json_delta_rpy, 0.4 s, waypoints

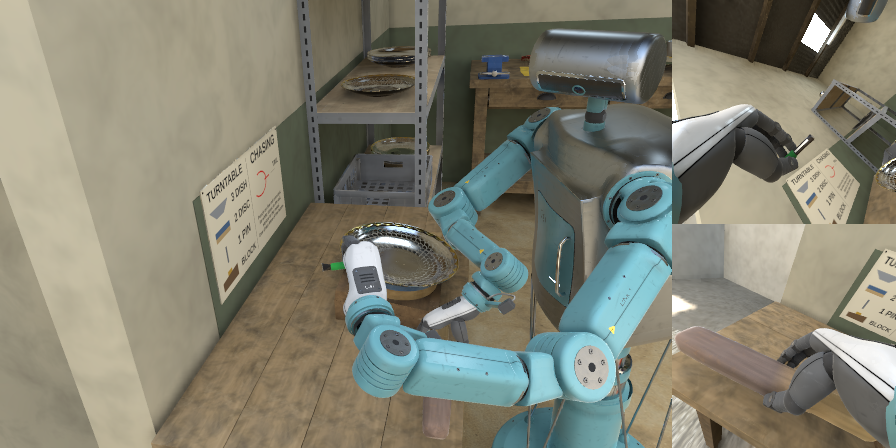R 424 193 87, 15 36 -92, 97 -22 8, 43, tips 15 16 124, 24 74 125, 6 74 125. L 579 270 373, 20 -89 -41, -5 41 -91, 6, tips 14 -34 123, 24 -55 125, 5 -55 124. Base. Camera 589 1011 811, 2 -90 -44, -100 1 -6

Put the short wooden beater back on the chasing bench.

{"right": {"position": {"x": 0.0, "y": -2.0, "z": -56.0}, "rotation": {"roll": 0.2, "pitch": 0.0, "yaw": 0.1}, "grip": 0.29, "thumb": {"thumb_x": 4.3, "thumb_y": 37.9, "thumb_z": -10.9}, "index": {"index_x": -1.3, "index_y": -16.9, "index_z": -4.7}, "middle": {"middle_x": 0.1, "middle_y": -17.5, "middle_z": -5.7}}, "left": {"position": {"x": -0.3, "y": -0.3, "z": 1.0}, "grip": 0.00, "thumb": {"thumb_x": 1.2, "thumb_y": -21.2, "thumb_z": -8.1}, "index": {"index_x": -2.8, "index_y": 10.9, "index_z": -5.0}, "middle": {"middle_x": -0.1, "middle_y": 11.1, "middle_z": -6.1}}, "base": {"forward": -0.1, "left": -0.1, "turn_left": 0.0}}
